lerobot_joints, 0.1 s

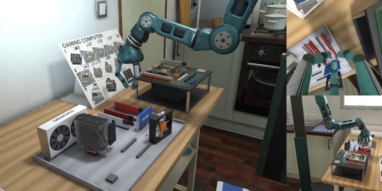R joints 26 11 94 16 -68 155, 472 -158 128, -1 0 -100, -100 3 1, 21, tips 0 -19 152, 17 10 152, -16 9 153. Torso joints 824. Base. Camera 434 757 488, -1 -91 -41, -100 1 0
{"j1.pos": 25.6, "j2.pos": 10.5, "j3.pos": 93.8, "j4.pos": 16.0, "j5.pos": -68.1, "j6.pos": 154.8, "grip.pos": 14, "thumb_x.pos": 0.0, "thumb_y.pos": -18.8, "thumb_z.pos": 152.3, "index_x.pos": 16.6, "index_y.pos": 9.6, "index_z.pos": 152.1, "middle_x.pos": -16.0, "middle_y.pos": 9.2, "middle_z.pos": 152.5, "t1.pos": 823.6, "forward.pos": 0.0, "left.pos": 0.0, "turn_left.pos": 0.0}

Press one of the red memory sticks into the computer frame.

{"j1.pos": 22.4, "j2.pos": 10.7, "j3.pos": 87.3, "j4.pos": 15.3, "j5.pos": -60.9, "j6.pos": 156.2, "grip.pos": 14, "thumb_x.pos": 0.0, "thumb_y.pos": -18.7, "thumb_z.pos": 152.3, "index_x.pos": 16.3, "index_y.pos": 9.8, "index_z.pos": 152.1, "middle_x.pos": -16.0, "middle_y.pos": 8.8, "middle_z.pos": 152.5, "t1.pos": 823.6, "forward.pos": 0.1, "left.pos": 0.0, "turn_left.pos": 0.0}
